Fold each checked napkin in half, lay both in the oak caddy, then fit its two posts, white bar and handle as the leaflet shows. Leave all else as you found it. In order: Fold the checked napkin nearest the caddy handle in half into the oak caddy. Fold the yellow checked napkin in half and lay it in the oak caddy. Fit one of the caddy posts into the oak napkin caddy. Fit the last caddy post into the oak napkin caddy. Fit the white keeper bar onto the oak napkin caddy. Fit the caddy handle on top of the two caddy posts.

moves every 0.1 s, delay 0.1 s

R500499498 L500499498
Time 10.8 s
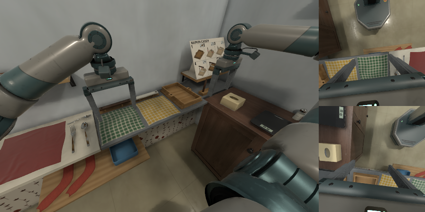C538 R580583386500600500415500448128e633520319 L457581341500600500415500448128e394549297

B502496500
B508487499
B517473498
B525461497
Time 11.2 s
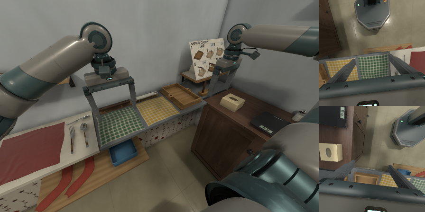C538 R580582387500600500415500448128e633520320 L458580341500600500415500448128e394549298

B530453497
B532449497
B531449497
B528455497
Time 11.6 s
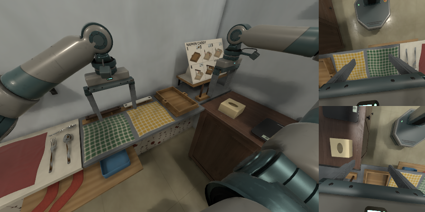C539 R580584386500600499415500448128e631520316 L458581341500600499415500448128e393549294

L498498496 B522464497
R498496496 B515476498
hold
hold
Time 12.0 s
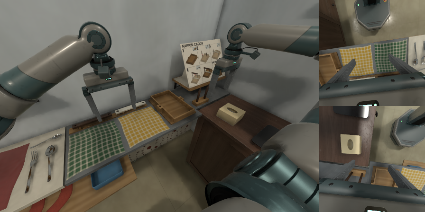C539 R580583385500600499415499448128e632520317 L457581340500600499415499448128e392549295

hold
hold
hold
hold
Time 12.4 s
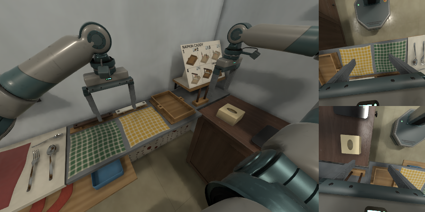C538 R580582386500600500415500448128e633520320 L457580341500600500415500448128e394549298

hold
hold
hold
hold
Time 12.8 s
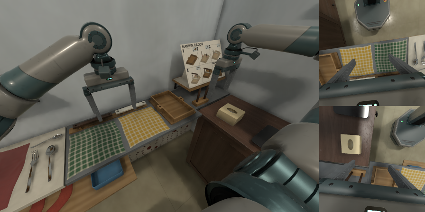C538 R580583386500600500415500448128e633520319 L457581341500600500415500448128e394549297

hold
hold
hold
R500499497
R500501496500501501500
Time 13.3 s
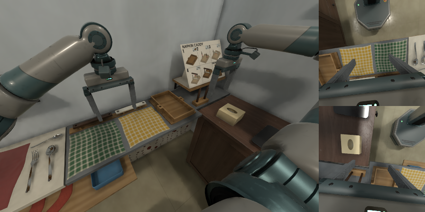C538 R580583386500600500415500448128e632520319 L457581341500600500415500448128e394549297

R500504495499502501500
R500507494499503502500
R499509493498504502500e505515502
R498511491498504503500e507521502
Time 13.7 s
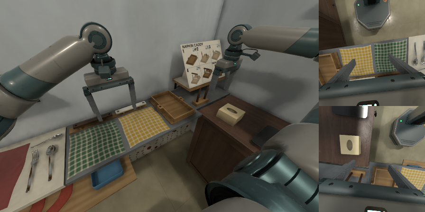C538 R580584386499600499414499449128e633521319 L457581341500600500415500448128e394549297

R496514489497505504500e507524503
R494517488497505505500e508527502
R492519487496506505500e507530504
R489520487496506505500e506532505
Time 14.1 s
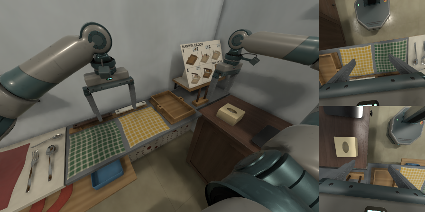C538 R579588383495600497411494454128e636528319 L457581341500600500415500448128e394549297

R485521486495506505500e505535507
R481522485495505505500e503537509
R476523485495505505500e501541512
R471523485495504505500e498543515
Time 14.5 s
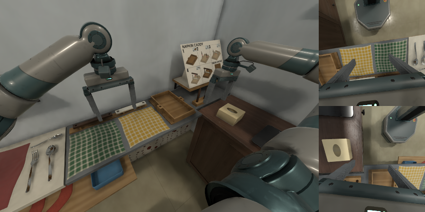C538 R575595379489599492409487460128e638537320 L457581341500600500415500448128e394549297

R466521485494504505500e494544519
R462520485494502505500e490544522
R458517485495501504500e486544523
R455515484495500504500e483541526 Le501500500
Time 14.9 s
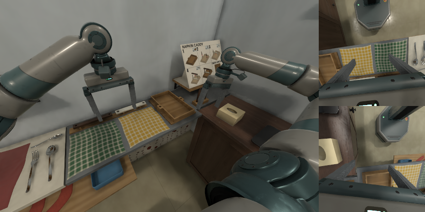C538 R566602375483598487409480465128e637549325 L457581341500600500415500448128e394549297

R452511484496500503500e479537529
R450508484496499502500e474532532
R447505484497498501500e470528534
R447501483498497500500e467522535
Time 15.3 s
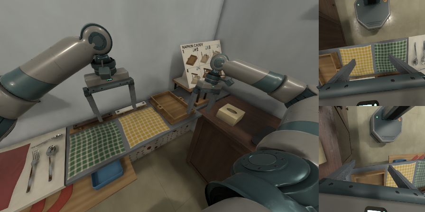C538 R551608371480596483409475466128e631561333 L457581341500600500415500448128e394550297

R447498482499496499500e465516535
R449495482500496499500e463511534
R450493482501495498500e459507535
R453491482503495497500e460502533
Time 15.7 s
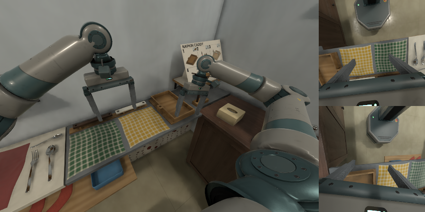C538 R535607366481596480410475464128e621567343 L457581341500600500415500448128e394549297

R456489482504495496500e459497532
R460488483505496496500e460492529
R464486483505496495500e461488527
R468486484506496495500e461487525
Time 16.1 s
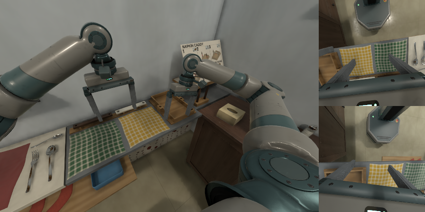C538 R521605361486597483411480458128e609567353 L457581341500600500415500448128e394549297

R471486485506496495500e464483522
R475487487507497495500e466481519
R478487488507497495500e469480517
R482488489507497495500e471482514
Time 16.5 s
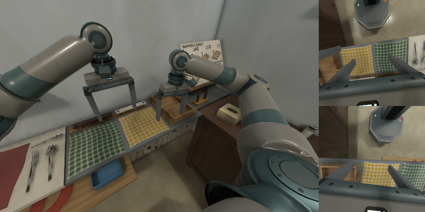C538 R512601357492599489412488454128e597561361 L458581341500600500415500448128e394549297

R485488491506498496500e474483511
R487489492505498497500e477485509
R490491493505499497500e481486507
R492493494504499498500e486489505
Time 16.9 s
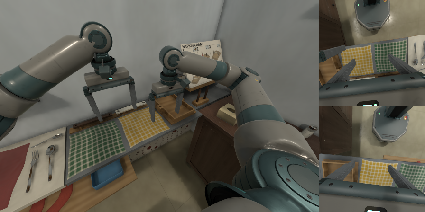C538 R507598354497600495413495451128e589556365 L458581341500600500415500448128e395549297

R494494496503499498500e490492504
R496495497502500499500e492493502
hold
R499498498501500499500
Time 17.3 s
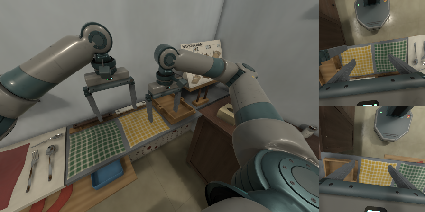C538 R505596353499600499413499450128e585552366 L458581341500600500415500448128e395549297

hold
hold
hold
hold
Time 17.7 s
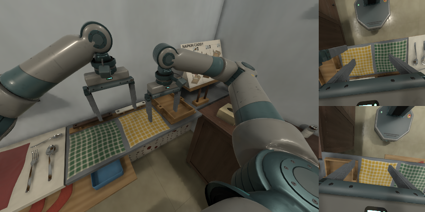C538 R505595353500600500413500450128e584551366 L458580341500600500415500448128e395549297

R500499498
R500498497
hold
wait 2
R487502493500500500460e489493503 L489506503500500500460e491494495
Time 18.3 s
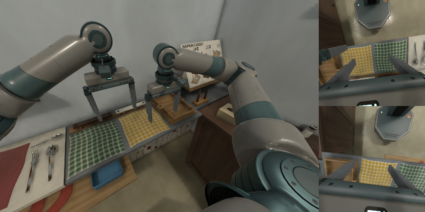C538 R505595353500600500413500450128e584551366 L458580341500600500415500448128e395549297

R474506487500500500460e475490507 L478513508500500500460e481487488
R457511479500500500460e455491512 L463522514500500500460e470478479
R445514474500500500460 L453529517500501500460e467476475
R438516471500500500460 L446533520501501499460e468484476
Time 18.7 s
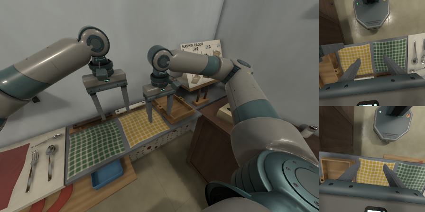C538 R498597350500600500413500450088e578549368 L453584343500600499415499448088e390546294

R436517470500500501482 L444534522501501499482e472499480
R436517469 L444534522e477512485
R436517469 L444535522e481519488
R435517469 L444535522
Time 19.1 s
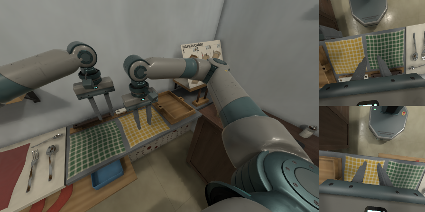C538 R480603342501600500413500450040e557549372 L436595350500600499414500449040e381543288

R435518469 L444536522
R435517469 L444536522501501501500
R435517469 L445537521
R435518469 L449540520
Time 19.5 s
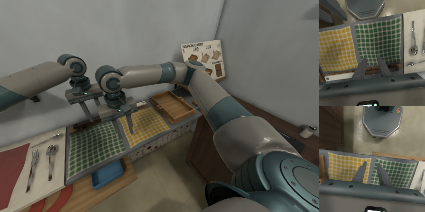C538 R460608333501600500413500450040e533551372 L419606358501600499414501449040e377550285

R436519469 L455542518
R438523470 L468541512
R444528473 L482537507
R460532481 L493525502
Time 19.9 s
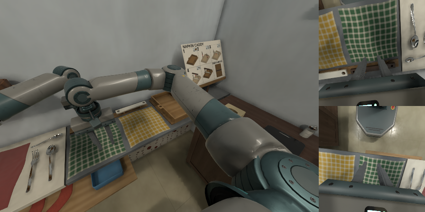C538 R440614324501600500413500450040e512555366 L405619364501600499413500450040e375557284

R477532489
R491524496
R498513498
R500505499
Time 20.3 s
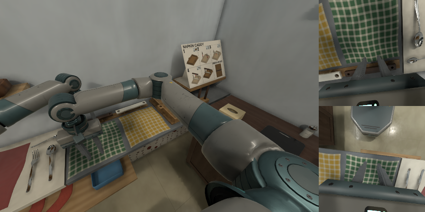C538 R430624319501600500413500450040e502561362 L403625364500600500413500450040e375561284

L501499499
hold
hold
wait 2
R501499500
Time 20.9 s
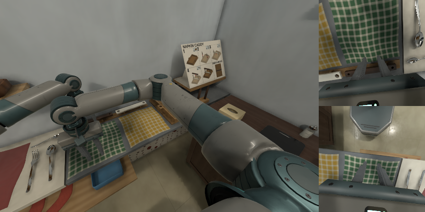C538 R429625319500600500413500450040e502562362 L403625364500600500413500450040e375561284

L502498499
hold
R501499500
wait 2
R501511499 L500511499e502503502
R500522499500501500500 L500522500500501500500e503510502
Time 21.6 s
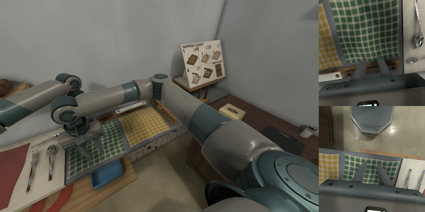C538 R429625319500600500413500450040e502562362 L403625364500600500413500450040e375561284

R500529499 L500529500
R500528499 L501528500
R500520499 L501520499
R501513499 L501512499
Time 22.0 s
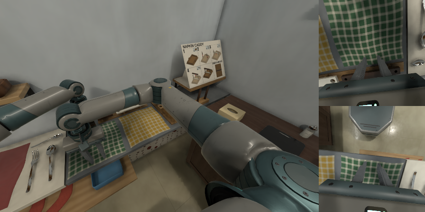C538 R429633319500600500413500451040e502567362 L403633364500600500413500451040e376564284

R501507499 L501506499
R501506499500500500490 L501505499500500500490
R501506499500500500490 L501505499500500500490
R501505499500500500490 L501504499500500500490
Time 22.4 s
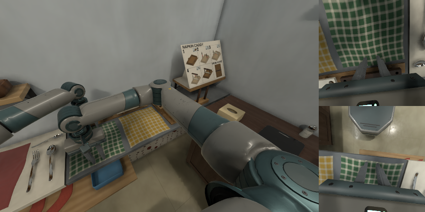C538 R429635319500600500413500451032e502568362 L403635365500600501413500451031e375566284

R501506499500500500490 L500505499500500500490
R501506499500500500490 L500505499499500500490
R501506499500500500490 L500505499499500500490
R501505499500500500490 L500504499499500500491
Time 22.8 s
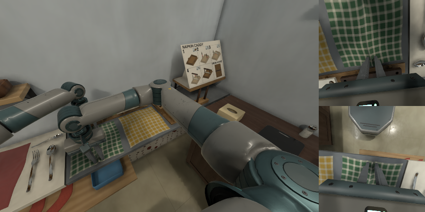C538 R429635320500600500413500451021e501568362 L403635365500600501413500451019e375566284

R501506499500500500493 L500505499500500500493
R501506499500500500493 L500505499500500500495
R501506499500500500493
R501505499500500500494 L499504499
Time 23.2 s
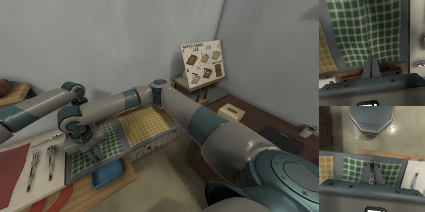C538 R429635319500600500413500451006e501568362 L403635365500600501413500451003e375566285

hold
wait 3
R500490499e500491501 L500489499
R500475499 L500474499
R500456500500500500495 L500455499
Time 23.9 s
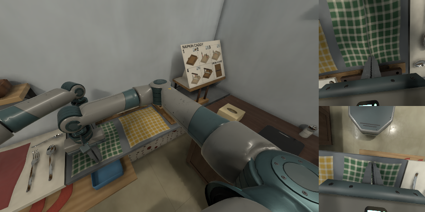C538 R429635319500600500413500451004e502568362 L403634365500600500413500451002e376566284

R501443499 L501442498
R502437498 L501437497e503465503
R502437499 L501437498
R501437499 L500437499
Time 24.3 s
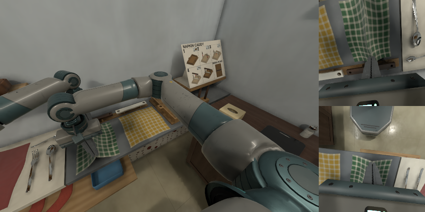C538 R429620319500600500413500451002e502558362 L403619365500600500413500451002e375557284

R501438500500499499500 L500438499
R503439500500495499500e501457496 L496439495500496500500
R505442500500490500500e506451496 L490442491500490500500
R508455502500484500500e510459498 L483454485500484500500
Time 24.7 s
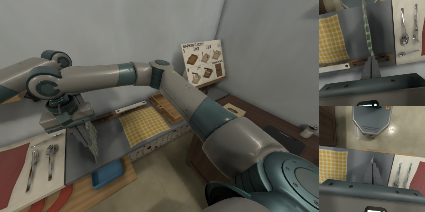C538 R429600319500600500413500450002e501546361 L403600364500600500413500450002e377546284

R509469504500479500500 L478469480500479500500
R509484506500476500500 L476484477500476500500
R508493508500476500500 L476493477500475500500
R507498507500479500500 L480497479499478499500
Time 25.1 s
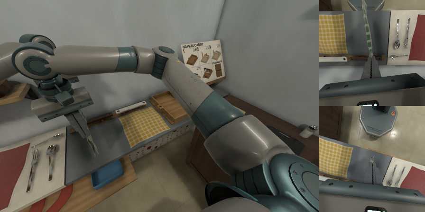C538 R431589321500600500425500434002e504536361 L397589360500600501425500434002e372540280

R506499506500483499500 L485499482499483500500
R504499503500489499500 L491499488499489500500
R503499502
hold
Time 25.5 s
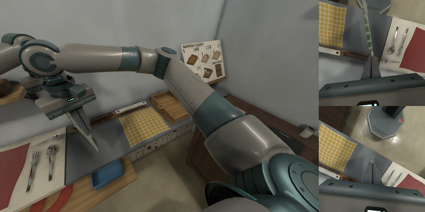C538 R433588323500600500440500420002e506537362 L391588354500600500440500420002e368541274

hold
hold
hold
hold
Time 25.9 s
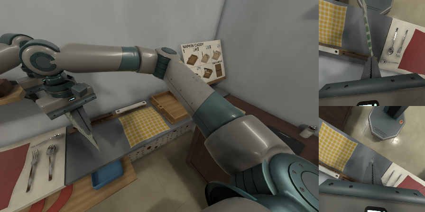C538 R433588323501600500441500419002e506537362 L390588353500600500442500419002e367541274

B501498498
B504491491
B508479480
L504500502 B512466469
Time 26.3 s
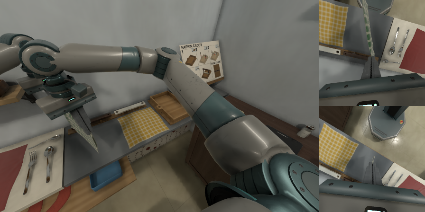C538 R434588323501600501441501419002e506537363 L391588354500600500442500419002e367541274

B516455458
B519446449
B520440444
B521438442
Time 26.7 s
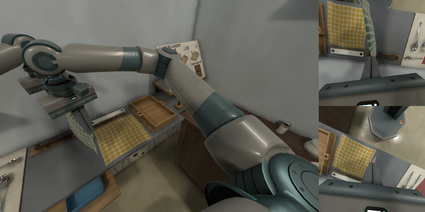C538 R434589323501600500441500419002e502537360 L391589354500600500441500419002e365541269

R501498497500500501500 B521438441
B520441443
B518446449
B516455457
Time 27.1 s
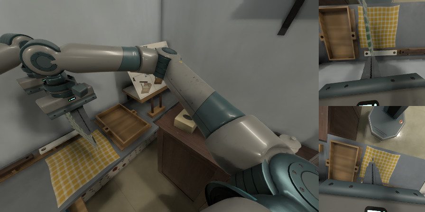C539 R433589322500600500441500419002e502537359 L391588353500600499442499419002e364541268

R499499497 L500498497501500500500 B513465466
B508478478
R497499496501500499500 L497499496 B503490490
hold
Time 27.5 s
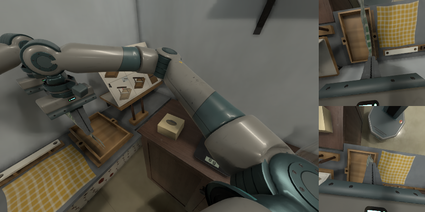C539 R433588322499600499441499419002e504537360 L390588353499600499442499419002e365540271

hold
hold
hold
hold
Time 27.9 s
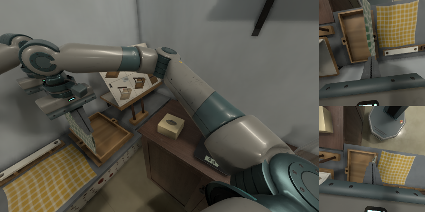C538 R433588323500600500441500419002e506537363 L391588353500600500442500419002e367541274

hold
hold
hold
hold
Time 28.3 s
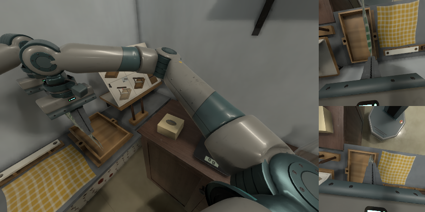C538 R433588323500600500441500419002e506537362 L391588353500600500442500419002e367541274

hold
hold
hold
hold
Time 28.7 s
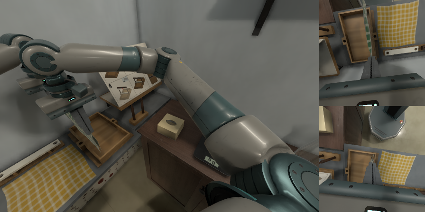C538 R433588323500600500441500419002e506537362 L391588353500600500442500419002e367541274

hold
hold
hold
hold
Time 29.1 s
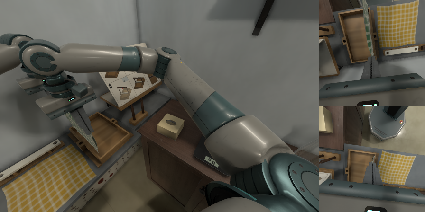C538 R433588323500600500441500419002e506537362 L391588353500600500442500419002e367541274

hold
hold
hold
hold
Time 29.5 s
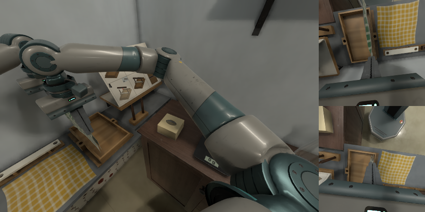C538 R433588323500600500441500419002e506537362 L391588353500600500442500419002e367541274

hold
hold
hold
hold
